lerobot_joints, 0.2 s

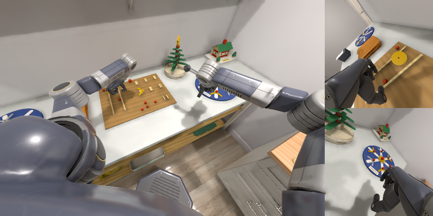R joints 12 92 -96 75 57 -82 87, 603 -39 132, 0 0 -100, 94 -35 0, 26, tips 16 18 107, 16 75 108, 6 44 74, -10 40 66, -22 39 60. L joints 51 77 -85 62 50 -115 133, 484 475 69, -1 1 -100, 61 -79 -1, 26, tips 16 -18 106, 16 -75 108, 7 -43 74, -10 -40 66, -21 -39 59. Torso joints 582. Base. Head 20 53. Camera 104 27 584, 56 20 -80, 34 -94 0
{"right_j1.pos": 11.7, "right_j2.pos": 92.5, "right_j3.pos": -95.7, "right_j4.pos": 74.9, "right_j5.pos": 56.7, "right_j6.pos": -81.8, "right_j7.pos": 87.5, "right_grip.pos": 27, "right_thumb_x.pos": 16.5, "right_thumb_y.pos": 18.3, "right_thumb_z.pos": 106.6, "right_index_x.pos": 16.3, "right_index_y.pos": 74.6, "right_index_z.pos": 107.6, "right_middle_x.pos": 6.2, "right_middle_y.pos": 43.6, "right_middle_z.pos": 74.1, "right_ring_x.pos": -10.0, "right_ring_y.pos": 40.5, "right_ring_z.pos": 65.8, "right_little_x.pos": -21.7, "right_little_y.pos": 38.5, "right_little_z.pos": 59.5, "left_j1.pos": 51.0, "left_j2.pos": 76.9, "left_j3.pos": -85.4, "left_j4.pos": 62.2, "left_j5.pos": 49.8, "left_j6.pos": -115.3, "left_j7.pos": 133.0, "left_grip.pos": 27, "left_thumb_x.pos": 16.1, "left_thumb_y.pos": -18.4, "left_thumb_z.pos": 106.4, "left_index_x.pos": 16.5, "left_index_y.pos": -75.3, "left_index_z.pos": 107.5, "left_middle_x.pos": 6.5, "left_middle_y.pos": -43.4, "left_middle_z.pos": 74.0, "left_ring_x.pos": -10.3, "left_ring_y.pos": -40.2, "left_ring_z.pos": 66.0, "left_little_x.pos": -21.3, "left_little_y.pos": -38.7, "left_little_z.pos": 59.2, "t1.pos": 581.9, "forward.pos": 0.0, "left.pos": 0.0, "turn_left.pos": 0.0, "pan.pos": 19.9, "tilt.pos": 53.1}

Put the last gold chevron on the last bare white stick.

{"right_j1.pos": 11.7, "right_j2.pos": 92.6, "right_j3.pos": -95.7, "right_j4.pos": 74.9, "right_j5.pos": 56.7, "right_j6.pos": -81.9, "right_j7.pos": 87.4, "right_grip.pos": 27, "right_thumb_x.pos": 16.4, "right_thumb_y.pos": 18.3, "right_thumb_z.pos": 106.6, "right_index_x.pos": 17.0, "right_index_y.pos": 74.9, "right_index_z.pos": 107.2, "right_middle_x.pos": 6.2, "right_middle_y.pos": 43.3, "right_middle_z.pos": 73.9, "right_ring_x.pos": -10.0, "right_ring_y.pos": 40.5, "right_ring_z.pos": 65.9, "right_little_x.pos": -21.5, "right_little_y.pos": 38.6, "right_little_z.pos": 59.7, "left_j1.pos": 41.4, "left_j2.pos": 79.0, "left_j3.pos": -87.0, "left_j4.pos": 53.6, "left_j5.pos": 54.2, "left_j6.pos": -113.6, "left_j7.pos": 135.0, "left_grip.pos": 27, "left_thumb_x.pos": 16.0, "left_thumb_y.pos": -18.4, "left_thumb_z.pos": 106.4, "left_index_x.pos": 16.7, "left_index_y.pos": -75.1, "left_index_z.pos": 107.7, "left_middle_x.pos": 6.6, "left_middle_y.pos": -43.5, "left_middle_z.pos": 73.4, "left_ring_x.pos": -9.9, "left_ring_y.pos": -40.0, "left_ring_z.pos": 65.7, "left_little_x.pos": -20.5, "left_little_y.pos": -38.8, "left_little_z.pos": 58.7, "t1.pos": 581.7, "forward.pos": -0.2, "left.pos": 0.1, "turn_left.pos": 0.0, "pan.pos": 19.8, "tilt.pos": 53.1}
